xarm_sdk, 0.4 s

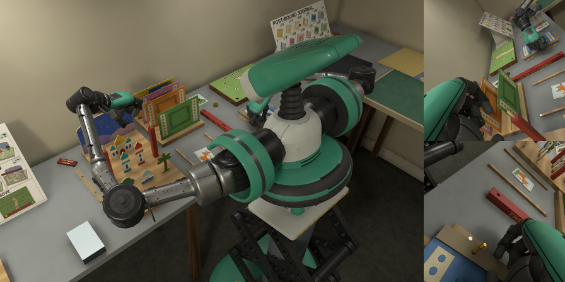R 387 -237 7, 1 -1 -100, -2 100 -1, 9, tips 17 30 107, 18 63 108, 6 45 63, -10 43 56, -22 42 51. L 477 290 261, 7 -26 -96, -23 94 -26, 17, tips 17 -24 107, 17 -69 108, 6 -43 74, -10 -41 66, -21 -39 60. Base. Camera -374 664 992, 56 -47 -68, -65 -76 0
right.set_servo_cartesian([386.7, -236.5, 6.8, -179.3, 0.6, -178.6])
right.set_gripper_position(76)
right.move_thumb(17.4, 30.1, 106.8)
right.move_index(17.9, 62.7, 107.9)
right.move_middle(6.4, 44.6, 63.2)
right.move_ring(-10.2, 43.0, 56.2)
right.move_little(-22.0, 42.0, 50.8)
left.set_servo_cartesian([477.0, 290.3, 261.2, -164.7, 0.1, -166.0])
left.set_gripper_position(151)
left.move_thumb(16.8, -24.2, 106.6)
left.move_index(16.9, -69.2, 107.8)
left.move_middle(6.4, -43.4, 73.7)
left.move_ring(-9.9, -40.6, 66.3)
left.move_little(-21.1, -38.7, 59.8)
base.move(0.0, 0.0, 0.0)

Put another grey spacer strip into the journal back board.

right.set_servo_cartesian([386.7, -236.6, 8.6, -179.3, 0.6, -178.5])
right.set_gripper_position(82)
right.move_thumb(17.5, 29.1, 106.8)
right.move_index(18.0, 63.7, 107.9)
right.move_ring(-10.4, 43.3, 56.1)
right.move_little(-21.5, 41.5, 51.1)
left.set_servo_cartesian([477.0, 290.5, 261.1, -164.7, 0.1, -166.0])
left.set_gripper_position(153)
left.move_middle(6.4, -43.1, 73.3)
left.move_ring(-9.9, -40.7, 65.7)
left.move_little(-20.8, -38.7, 59.8)
base.move(0.0, 0.1, 0.0)
